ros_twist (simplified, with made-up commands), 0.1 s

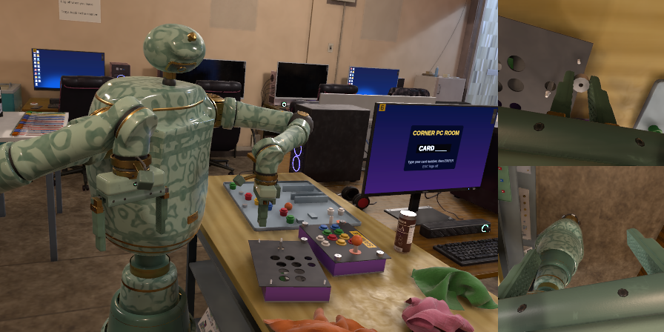R 274 -436 1110, 0 1 -100, -40 -92 -1, 110. L 330 99 958, 0 1 -100, -54 84 1, 19. Base. Camera 742 -1028 1463, -37 89 -27, 91 40 7

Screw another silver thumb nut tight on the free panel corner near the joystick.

right_twist: {linear: {x: 0.000, y: 0.000, z: 0.000}, angular: {x: 0.00, y: 0.00, z: 0.00}}
right_gripper: {position: 0.110}
left_twist: {linear: {x: -0.003, y: -0.012, z: -0.045}, angular: {x: -0.03, y: -0.02, z: 0.00}}
left_gripper: {position: 0.000}
cmd_vel: {linear: {x: 0.000, y: 0.000}, angular: {z: 0.00}}
